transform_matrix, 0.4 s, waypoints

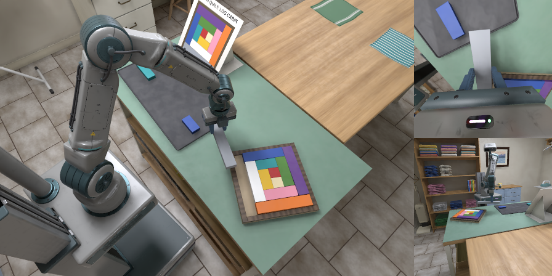R 496 -115 118, 1 0 -100, 87 -49 0, 39. Base. Camera 64 -461 973, 38 35 -86, 69 -73 1
matrix: 0.487 0.874 0.006 0.496 0.874 -0.487 0.001 -0.115 0.003 0.005 -1.000 0.118; gripper: 0.039
base: 0.000 0.000 0.000

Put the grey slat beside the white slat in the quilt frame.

matrix: 0.596 0.803 0.001 0.453 0.803 -0.596 -0.005 -0.260 -0.003 0.004 -1.000 0.123; gripper: 0.034
